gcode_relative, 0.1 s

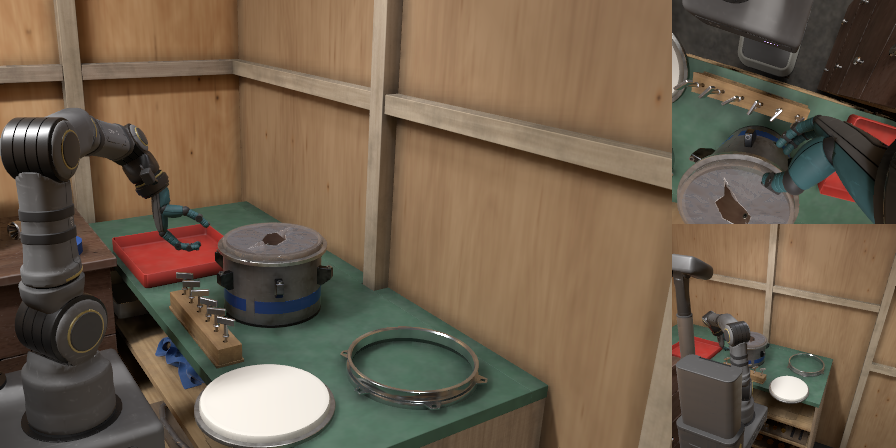R 354 198 170, 80 -45 -41, -32 26 -91, 37, tips 13 15 104, 20 64 105, 5 64 105. Base. Camera -92 -998 618, 51 80 -32, 85 -53 2

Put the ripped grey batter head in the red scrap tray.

G91 G1 X5.2 Y0.0 Z-3.4 A-0.5 B0.3 C1.1 S36.8
